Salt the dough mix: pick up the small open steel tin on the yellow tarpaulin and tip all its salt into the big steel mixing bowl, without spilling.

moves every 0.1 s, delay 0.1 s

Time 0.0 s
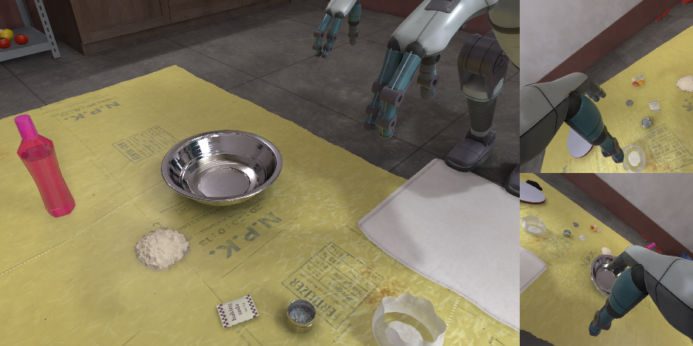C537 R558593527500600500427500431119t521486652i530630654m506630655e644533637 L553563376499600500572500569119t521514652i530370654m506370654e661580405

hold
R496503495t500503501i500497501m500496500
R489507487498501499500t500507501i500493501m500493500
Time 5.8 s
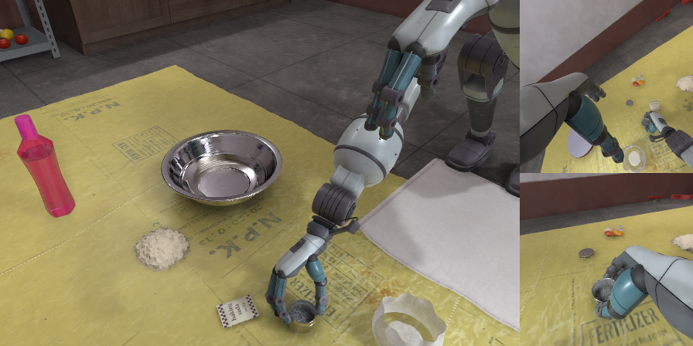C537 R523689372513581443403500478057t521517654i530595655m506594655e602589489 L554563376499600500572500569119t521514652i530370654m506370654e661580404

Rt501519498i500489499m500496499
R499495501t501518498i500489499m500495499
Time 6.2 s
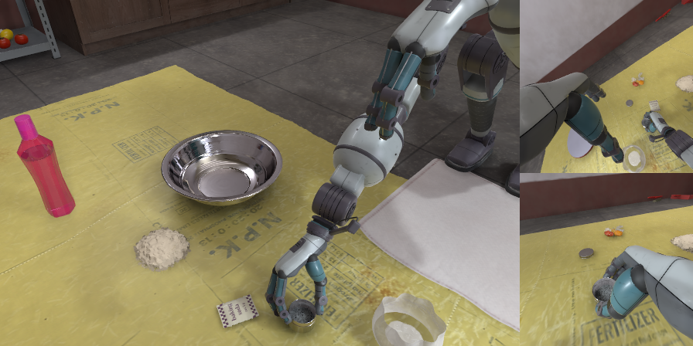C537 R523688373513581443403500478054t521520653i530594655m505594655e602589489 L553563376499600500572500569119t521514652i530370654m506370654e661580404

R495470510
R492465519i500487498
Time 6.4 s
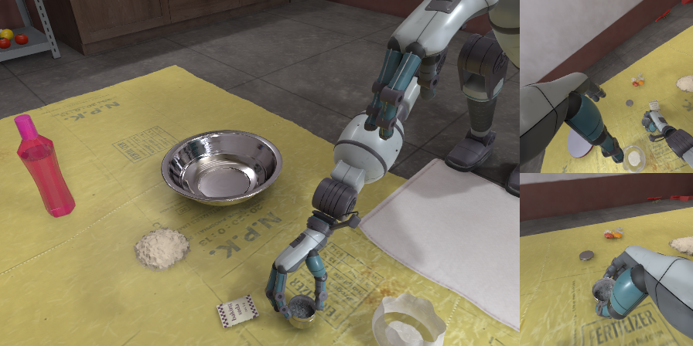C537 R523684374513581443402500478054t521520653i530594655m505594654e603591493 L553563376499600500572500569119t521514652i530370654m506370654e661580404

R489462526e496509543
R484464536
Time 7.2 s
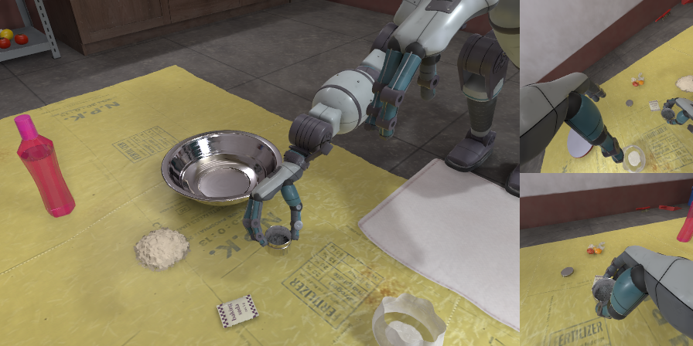C537 R509659405513581443402500478053t521520653i530594655m505594654e598595530 L554563376499600500572500569119t521514652i530370654m506370654e661580404

R475491552e480485547
R475492552e481483545
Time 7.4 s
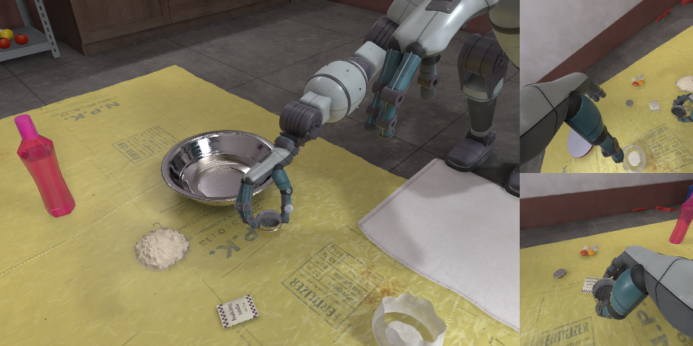C537 R504656416513581443402500478053t521520653i530594655m505594654e594592540 L553563376499600500572500569119t521514652i530370654m506370654e661580405

R476494552e482482543
R476495552e482480542
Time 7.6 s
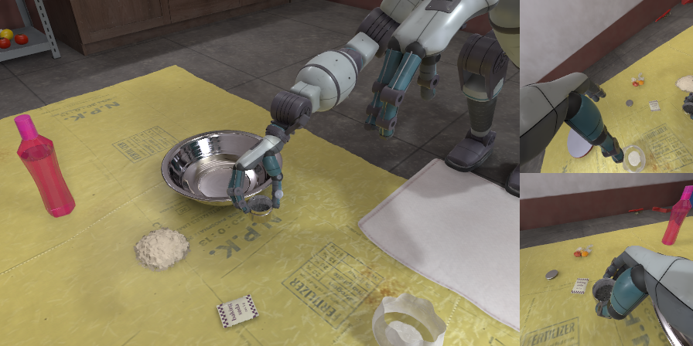C537 R499654427513581443402500478053t521520653i530594655m505594654e590589550 L554563376499600500572500569119t521514652i530370654m506370654e661580405

R475497553500500500500e481477541
R475497552e481475539
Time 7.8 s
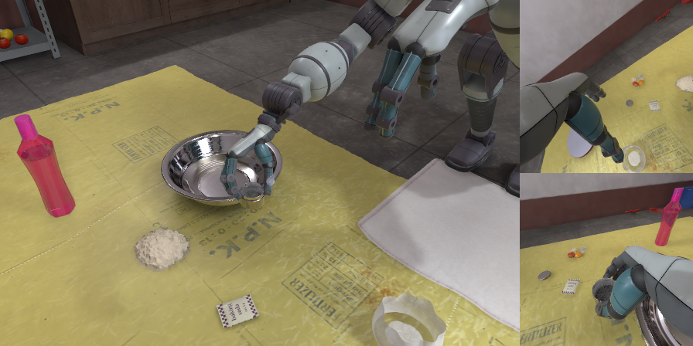C537 R494653438513581443403500478053t521520653i530594655m505594654e587585559 L553563376499600500572500569119t521514652i530370654m506370654e661580405

R475498552e481473537
R475499552e480471534
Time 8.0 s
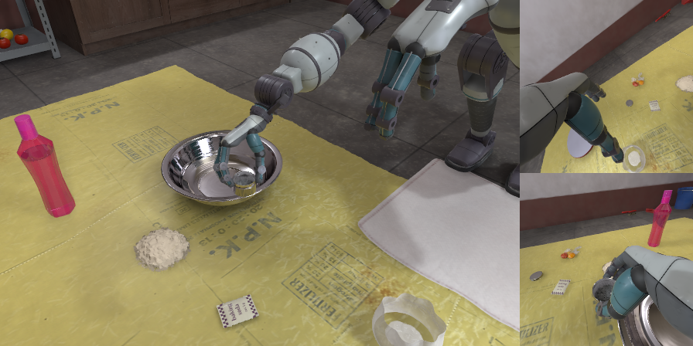C537 R488653449513581443402500478053t521520653i530594655m505594654e583580567 L553563376499600500572500569119t521514652i530370654m506370654e661580405

R476501553e479468532
R476502553503501501500e482471528
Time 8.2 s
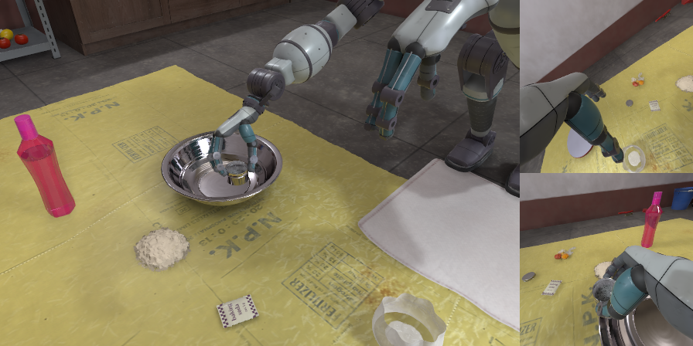C537 R483653460513581443402500478053t521520653i530594655m505594654e578574574 L553563376499600500572500569119t521514652i530370654m506370654e661580404

R476501551508501503500
R477501550512500504500
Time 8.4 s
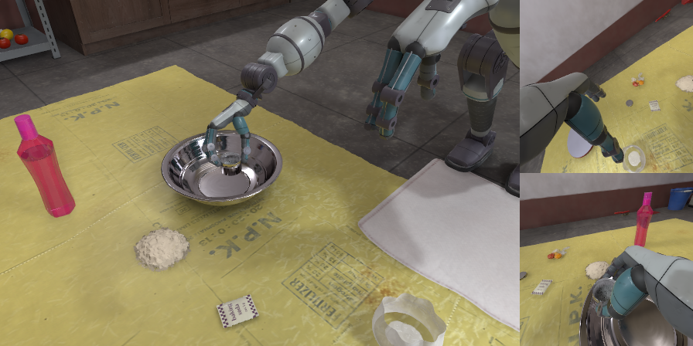C537 R478653472512582444402499479053t521520653i530594655m505594654e574567581 L554563376499600500572500569119t521514652i530370654m506370654e661580405

R477502550514500505500
R477503549516501506500
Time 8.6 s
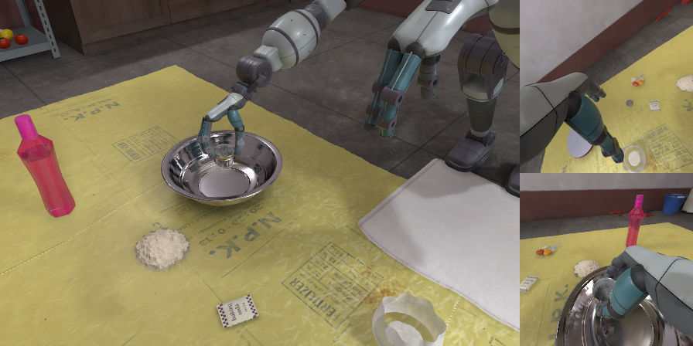C537 R473654483509587451402498478053t521520653i530594655m505594654e573563585 L553563376499600500572500569119t521514652i530370654m506370654e661580404

R478505546517501506500
R480505541516500506500
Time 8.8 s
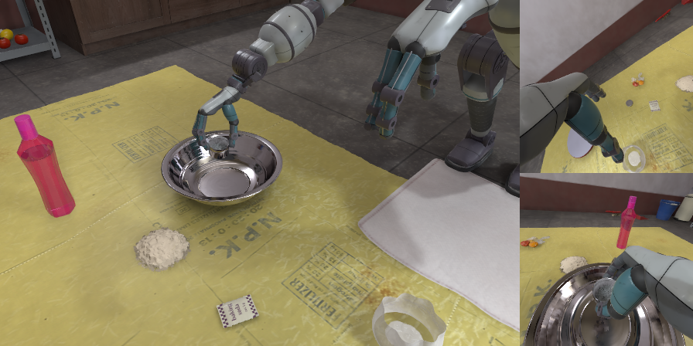C537 R468654494505592461402497479053t521520653i530594655m505594654e572561587 L553563376499600500572500569119t521514652i530370654m506370654e661580404

R483505536515500505500
R486504530513500505500
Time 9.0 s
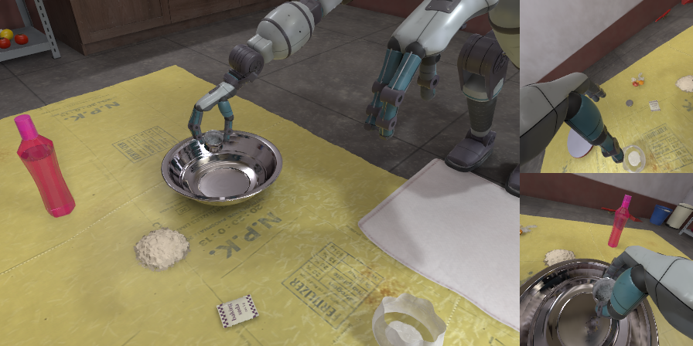C537 R463656504501596472403495478053t521520653i530594655m505594654e572560588 L553563376499600500572500569119t521514652i530370654m506370654e661580404

R489503523511500504500
R493502515507501503500
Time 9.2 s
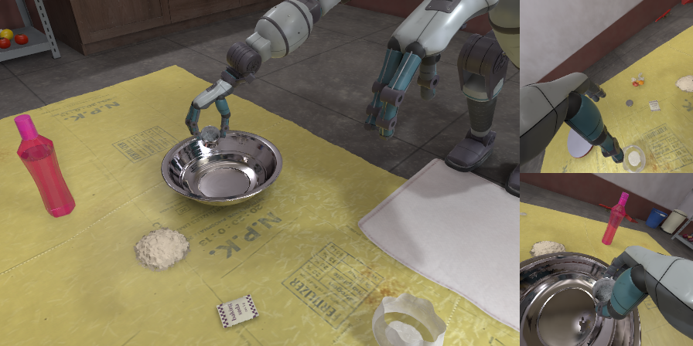C537 R460657511498598481403494478053t521520653i530594655m505594654e572560588 L553563376499600500572500569119t521514652i530370654m506370654e661580404

hold
R500501501501500500500
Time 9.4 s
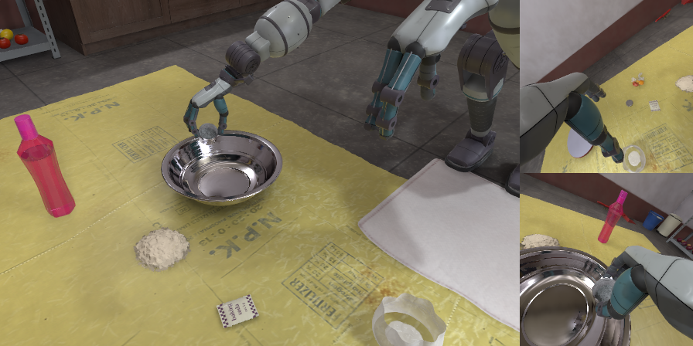C537 R458657515496599487403493478053t521520653i530594655m505594654e572560588 L553563376499600500572500569119t521514652i530370654m506370654e661580404

hold
R500500500501500500500
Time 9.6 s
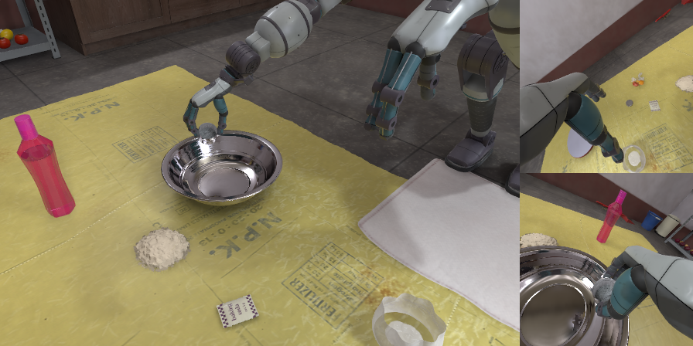C537 R458657515496599487403493478053t521520653i530594655m505594654e572560588 L553563376499600500572500569119t521514652i530370654m506370654e661580404

hold
hold
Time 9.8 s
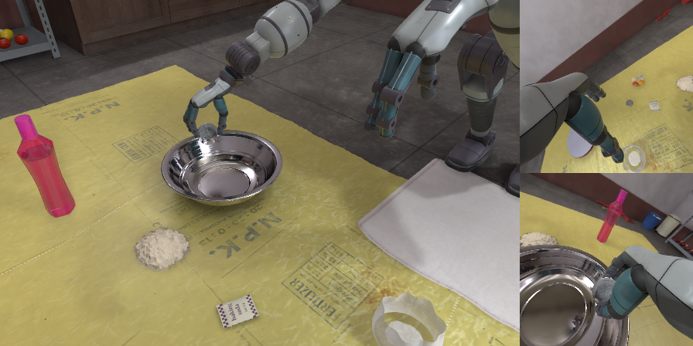C537 R458658515496599488403493478053t521520653i530594655m505594654e572560588 L553563376499600500572500569119t521514652i530370654m506370654e661580404

hold
hold
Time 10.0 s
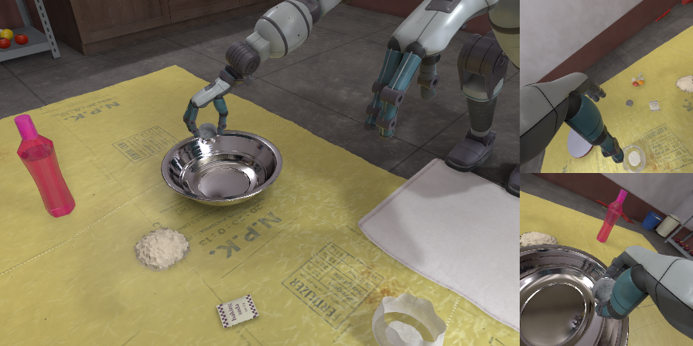C537 R458658515496599488403493478053t521520653i530594655m505594654e572560588 L553563376499600500572500569119t521514652i530370654m506370654e661580404

R501499498504500502500
R501497497510500504500
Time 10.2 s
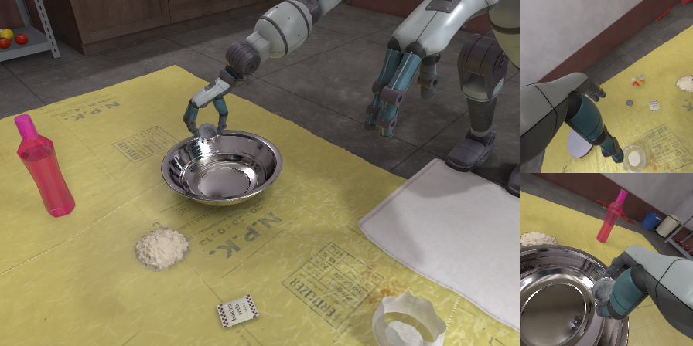C537 R458658515496599488403493478053t521520653i530594655m505594654e572560588 L553563376499600500572500569119t521514652i530370654m506370654e661580404

R502496495515500505500
R502494494519500507500
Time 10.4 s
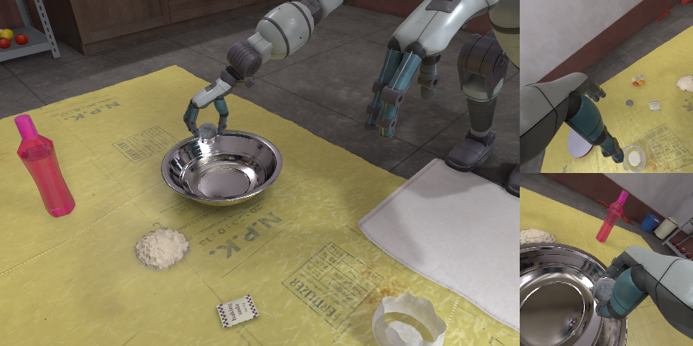C537 R458657515493600495403492477053t521520653i530594655m505594654e573562587 L554563376499600500572500569119t521514652i530370654m506370654e661580404

R503494492523500508500e502513482
R503494491526501509500e499513477
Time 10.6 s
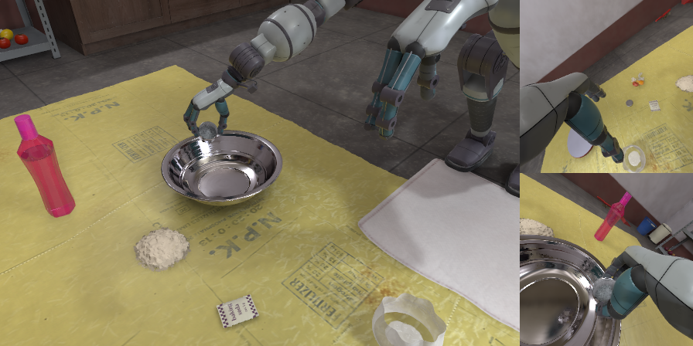C537 R458656514489599508403491476053t521520653i530594655m505594654e574565584 L553563376499600500572500569119t521514652i530370654m506370654e661580404

R503494490527501510500
R503495490527500510500
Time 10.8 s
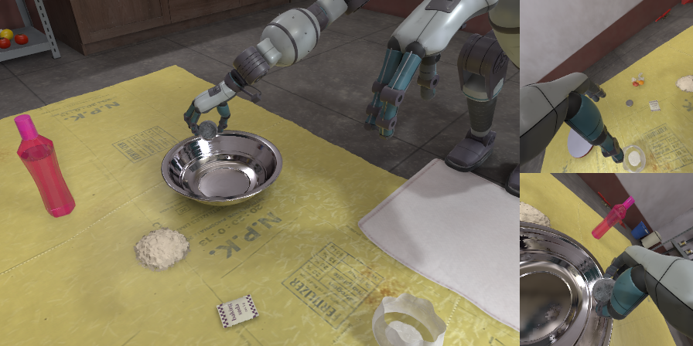C537 R459655513482595526404489474053t521520653i530594655m505594654e574568580 L553563376499600500572500569119t521514652i530370654m506370654e661580404

R503497489527500509500
R504497489526501509500
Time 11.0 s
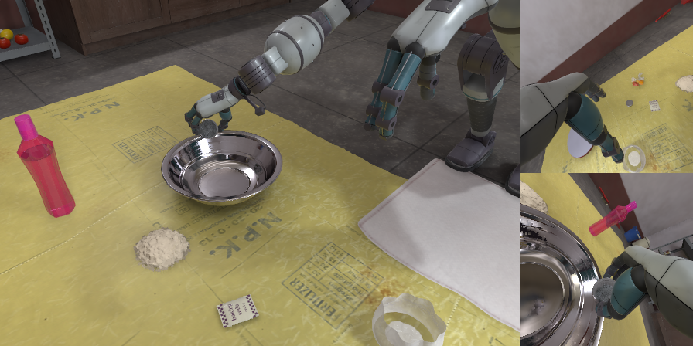C537 R459653512476587543405487472053t521520653i530594655m505594654e574571574 L553563376499600500572500569119t521514652i530370654m506370654e661580405

R504498489525501509500
R504498490525500509500
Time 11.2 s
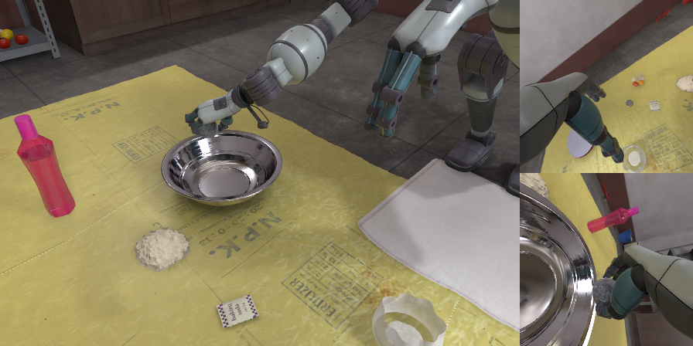C537 R459652511471576559405487470053t521520653i530594655m505594654e573574567 L553563376499600500572500569119t521514652i530370654m506370654e661580405

R503498491524500508500
R503497491522500508500
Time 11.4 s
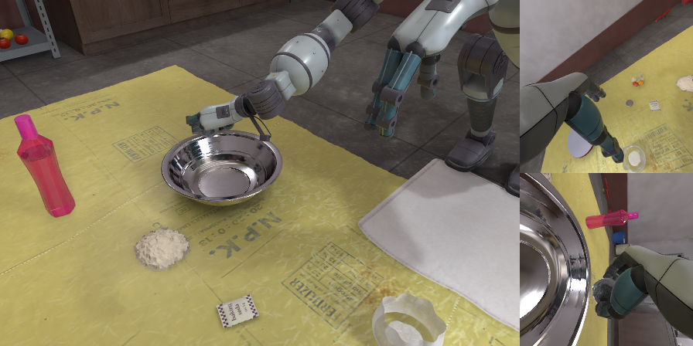C537 R460651509466562571406486468053t521520653i530594655m505594654e573576560 L553563376499600500572500569119t521514652i530370654m506370654e661580405

R503495491521500507500e494503472
R503493492520500507500
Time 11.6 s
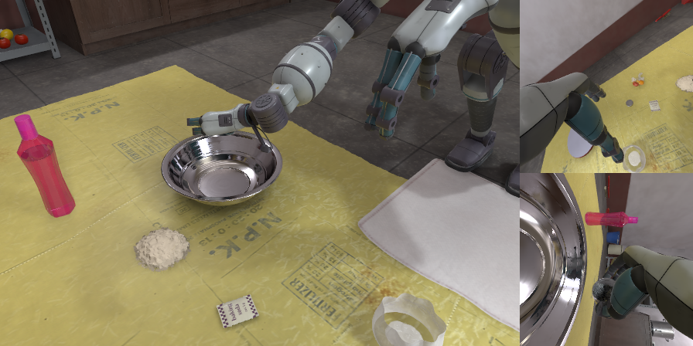C537 R460650508463548580407486466053t521520653i530594655m505594654e572577553 L553563376499600500572500569119t521514652i530370654m506370654e661580404

R502490493520501507500
R503489493520501507500
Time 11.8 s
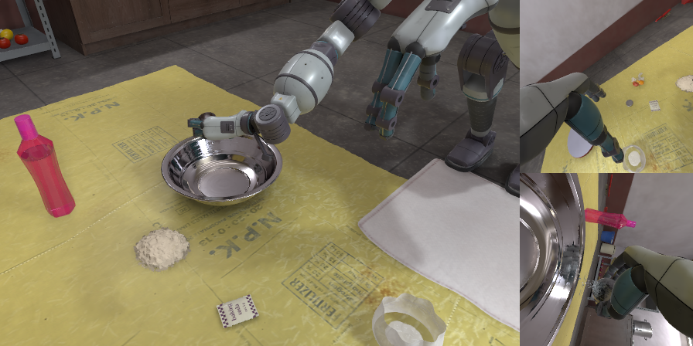C537 R461648506461533586408486464053t521520653i530594655m505594654e571578548 L553563376499600500572500569119t521514652i530370654m506370654e661580404

R503487493520500506500
R502484494519500506500
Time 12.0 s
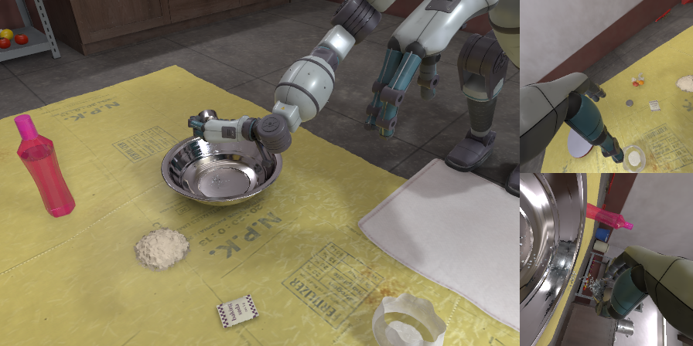C537 R461645505460518590408487462053t521520653i530594655m505594654e570578542 L553563376499600500572500569119t521514652i530370654m506370654e661580404

R502483494519501507500
R502483495519501507500 L500500500
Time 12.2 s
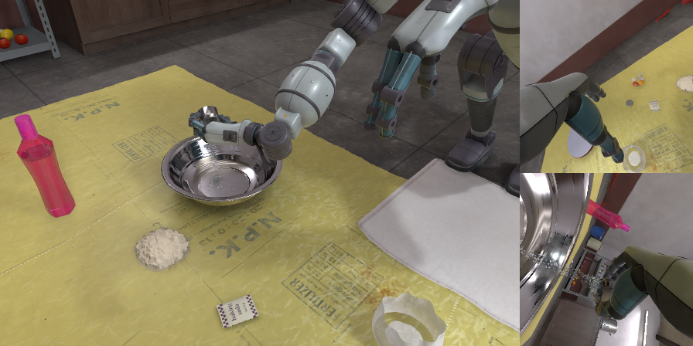C537 R462641504460504591409489460053t521520653i530594655m505594654e570578539 L553563376499600500572500569119t521514652i530370654m506370654e661580405

R502489496519500506500
R501493497517500505500
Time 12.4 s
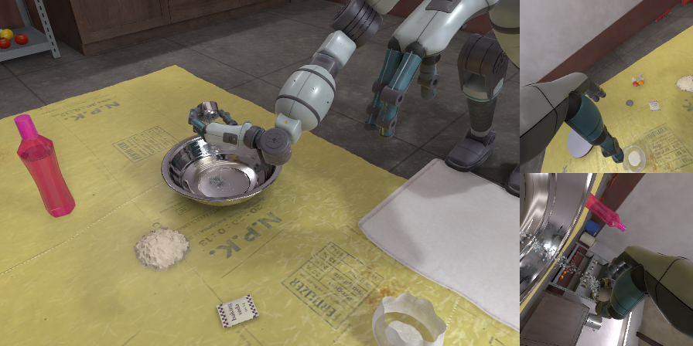C537 R462636503460488591409489459053t521520653i530594655m505594654e569578534 L553563376499600500572500569119t521514652i530370654m506370654e661580405

R501497497514501504500
R501499497510501504500
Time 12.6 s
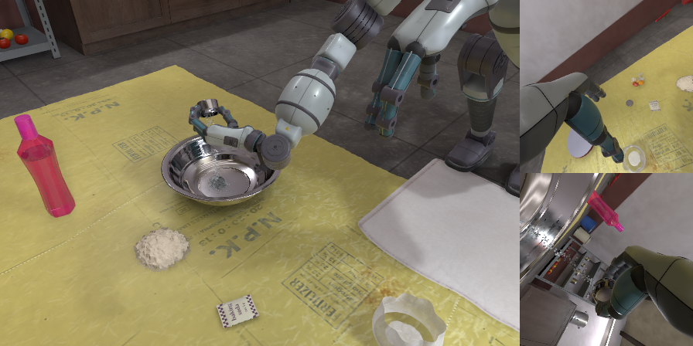C537 R463634502461475589410491458053t521520653i530594655m505594654e569578531 L553563376499600500572500569119t521514652i530370654m506370654e661580405

R501500499505500502500
hold
